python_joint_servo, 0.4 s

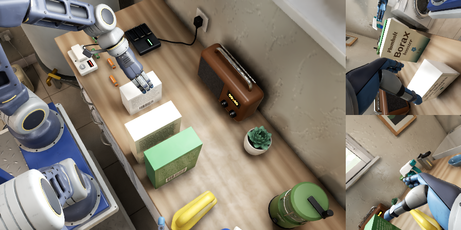R joints 96 16 4 142 89 90 -60, 403 -402 243, 81 57 9, 58 -81 -10, 81, tips 13 -10 103, 18 89 104, 3 90 105, -11 90 102. L joints 18 0 14 132 55 49 -138, 543 52 163, 31 0 -95, 0 100 0, 81, tips 12 9 104, 18 -87 105, 3 -87 105, -10 -88 102. Torso joints 491. Camera 322 -438 964, 27 36 -89, 84 -55 4
right.servo_j([1.675, 0.280, 0.067, 2.483, 1.557, 1.573, -1.054])
right.gripper.move(0.081)
right.move_thumb(0.013, -0.010, 0.103)
right.move_index(0.018, 0.089, 0.104)
right.move_middle(0.003, 0.090, 0.105)
right.move_ring(-0.011, 0.090, 0.102)
left.servo_j([0.318, -0.008, 0.242, 2.308, 0.958, 0.857, -2.413])
left.gripper.move(0.081)
left.move_thumb(0.012, 0.009, 0.104)
left.move_index(0.018, -0.087, 0.105)
left.move_middle(0.003, -0.087, 0.105)
left.move_ring(-0.010, -0.088, 0.102)
torso.move(0.491)

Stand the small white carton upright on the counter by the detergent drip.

left.servo_j([0.322, 0.024, 0.235, 2.333, 0.977, 0.829, -2.466])
left.move_thumb(0.013, 0.009, 0.104)
